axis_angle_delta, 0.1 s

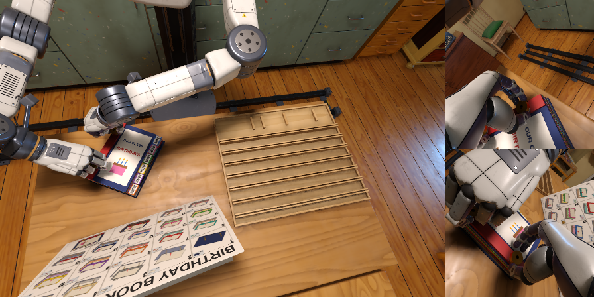R 658 -81 68, 0 0 -100, -4 100 0, 29, tips 15 25 124, 24 68 125, 6 69 125, -10 41 61, -22 40 55. L 542 -57 68, 0 1 -100, 16 99 1, 17, tips 16 -31 124, 24 -63 125, 6 -63 125, -10 -40 61, -21 -40 55. Base. Camera 815 269 656, -40 3 -92, -11 99 8

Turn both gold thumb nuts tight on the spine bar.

right position: -0.1 -0.1 0.0; rotation: 0.00 0.00 1.00 14.5; gripper: 3.0; thumb: -0.1 0.0 0.0; index: 0.0 0.1 0.0; middle: 0.0 0.0 0.0; ring: 0.0 0.0 0.2; little: 0.0 0.0 0.1
left position: -0.2 0.0 0.0; rotation: 0.00 0.01 -1.00 27.8; gripper: 0.2; thumb: -0.1 -1.6 -0.5; index: -0.1 0.7 -0.2; middle: 0.0 0.8 -0.3; ring: 0.0 -0.1 -0.3; little: 0.0 0.0 -0.1
base: 0.0 0.0 0.0
